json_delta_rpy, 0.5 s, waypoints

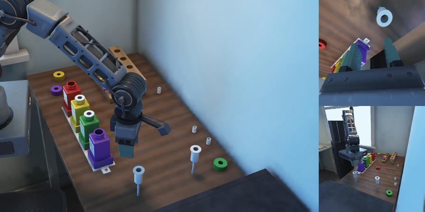R 467 -257 922, 0 0 -100, -36 -93 0, 50. Base. Camera 338 -1093 1728, 19 76 -62, 98 -21 5

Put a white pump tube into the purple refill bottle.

{"arm": {"position": {"x": 20.6, "y": -42.4, "z": -25.8}, "rotation": {"roll": -0.1, "pitch": -0.3, "yaw": -4.1}}}
